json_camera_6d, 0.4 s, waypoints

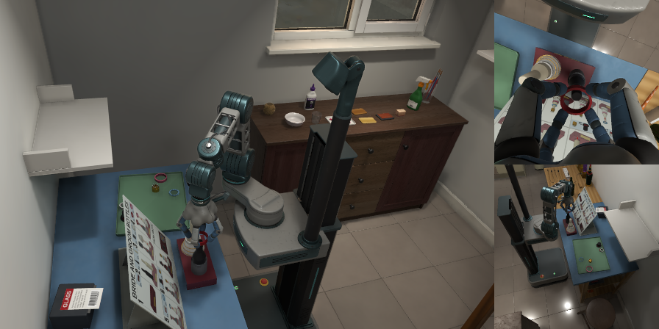R -158 238 1337, -9 80 60, -15 58 -80, 52, tips 0 -36 157, 35 0 157, 0 34 157, -36 0 157. Base. Camera 1211, 8 -80 -60
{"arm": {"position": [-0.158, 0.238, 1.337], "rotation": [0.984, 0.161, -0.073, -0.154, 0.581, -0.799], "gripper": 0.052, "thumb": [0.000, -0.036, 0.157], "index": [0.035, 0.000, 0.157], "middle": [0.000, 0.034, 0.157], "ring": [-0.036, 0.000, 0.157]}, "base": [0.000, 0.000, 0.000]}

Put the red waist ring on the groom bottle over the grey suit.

{"arm": {"position": [-0.162, 0.273, 1.361], "rotation": [0.984, 0.162, -0.073, -0.155, 0.585, -0.796], "gripper": 0.037, "thumb": [0.000, -0.028, 0.154], "index": [0.020, 0.000, 0.152], "middle": [0.000, 0.020, 0.152], "ring": [-0.021, 0.000, 0.152]}, "base": [0.000, 0.000, 0.000]}
